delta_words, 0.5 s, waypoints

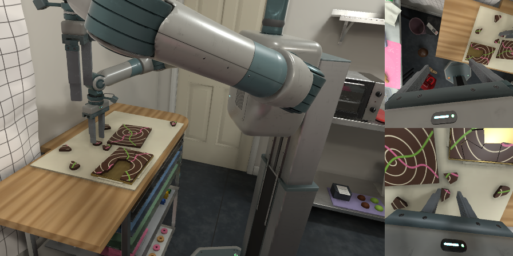R -373 584 1136, 0 100 -1, -31 -1 -95, 51. L -265 222 708, 0 100 0, -14 0 99, 128. Base. Camera 634, 4 40 92, 100 -10 0

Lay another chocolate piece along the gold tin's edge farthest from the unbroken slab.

R left 5 down 1 away 12 ccw 6 L right 0 B500500500
